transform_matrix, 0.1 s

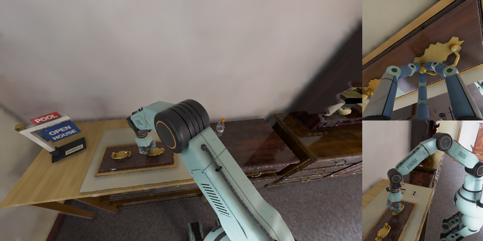R 461 366 64, -1 0 -100, -87 -49 1, 12, tips 0 -14 146, 12 7 146, -13 7 146. Base. Camera 53 202 724, 69 -7 -72, -10 -99 0
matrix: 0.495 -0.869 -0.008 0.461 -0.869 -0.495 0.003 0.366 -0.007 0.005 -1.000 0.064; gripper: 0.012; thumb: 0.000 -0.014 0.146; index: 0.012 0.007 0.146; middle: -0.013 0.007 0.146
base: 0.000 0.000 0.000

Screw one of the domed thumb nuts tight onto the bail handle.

matrix: 0.494 -0.869 -0.008 0.463 -0.869 -0.494 0.003 0.365 -0.006 0.006 -1.000 0.063; gripper: 0.000; thumb: 0.000 -0.005 0.142; index: 0.002 0.000 0.141; middle: -0.002 0.001 0.140
